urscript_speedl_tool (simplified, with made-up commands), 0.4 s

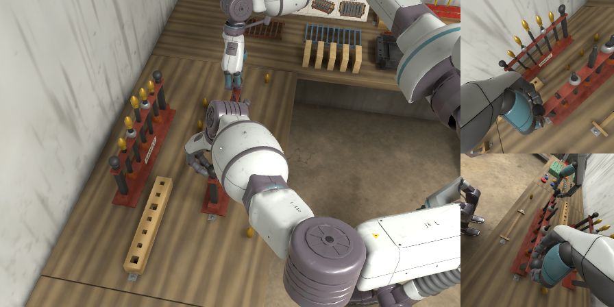R 22 969 1121, 9 96 26, -29 28 -92, 23, tips 21 37 152, 34 81 154, 8 80 154. L -52 970 737, 24 96 -12, 89 -26 -37, 25, tips 21 -36 152, 34 -82 154, 9 -81 154. Camera 1172, 0 77 63, 100 0 0

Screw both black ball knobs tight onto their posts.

right: speedl(in_tool([-0.001, -0.003, 0.000, -0.01, 0.42, 1.53]), a=5)
right: rq_move(236)
right: set_thumb([-0.003, -0.025, 0.011])
right: set_index([0.001, 0.014, 0.005])
right: set_middle([0.001, 0.012, 0.006])
left: speedl(in_tool([0.000, -0.001, -0.001, 0.00, -0.41, 1.55]), a=5)
left: rq_move(235)
left: set_thumb([0.002, -0.009, -0.002])
left: set_index([-0.001, 0.003, 0.000])
left: set_middle([-0.002, 0.003, -0.002])
